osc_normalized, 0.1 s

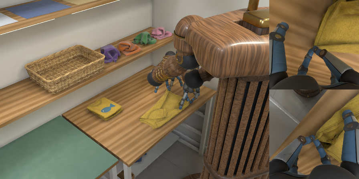R 567 -79 19, 0 0 -100, 88 47 0, 0, tips 0 -8 180, 123 0 174, 0 10 179, -115 0 177. L 749 15 44, 0 0 -100, -100 -5 0, 0, tips 0 6 182, 116 0 177, 2 -12 182, -115 0 177. Base. Camera -841 788 1196, 80 -24 -55, -31 -95 -3

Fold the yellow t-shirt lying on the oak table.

[0.000, 0.000, 0.000, 0.000, 0.000, 0.000, 1.00, 0.000, 0.000, 0.000, -0.017, 0.000, 0.004, 0.000, 0.000, 0.000, 0.000, 0.000, 0.000, 0.000, 0.000, 0.000, 0.000, 0.000, 0.000, 1.00, 0.000, 0.000, 0.000, 0.000, 0.000, 0.000, 0.000, 0.000, 0.000, 0.000, 0.000, 0.000, 0.000, 0.000, 0.000]
